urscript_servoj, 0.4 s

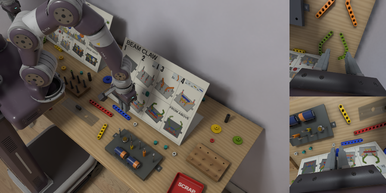R joints 53 5 40 113 2 22 -49, 235 -415 135, 1 1 -100, 9 100 1, 10. L joints 43 13 32 111 1 24 -44, 290 404 133, 0 -1 -100, 0 100 -1, 45. Torso joints 646. Base. Camera -232 -898 1029, 49 40 -78, 63 -77 0
servoj([0.9233, 0.0850, 0.7001, 1.9644, 0.0327, 0.3909, -0.8622]) # right
rq_move(227) # right
servoj([0.7568, 0.2328, 0.5618, 1.9305, 0.0098, 0.4221, -0.7639]) # left
rq_move(133) # left
set_torso([0.646])
set_base([0.000, 0.000, 0.0000])

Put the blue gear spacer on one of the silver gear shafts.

servoj([1.1852, 0.2785, 0.6355, 1.7395, -0.0105, 0.4846, -1.0672]) # right
rq_move(254) # right
servoj([0.7561, 0.2321, 0.5621, 1.9312, 0.0073, 0.4206, -0.7608]) # left
set_base([0.000, 0.000, -0.0001])
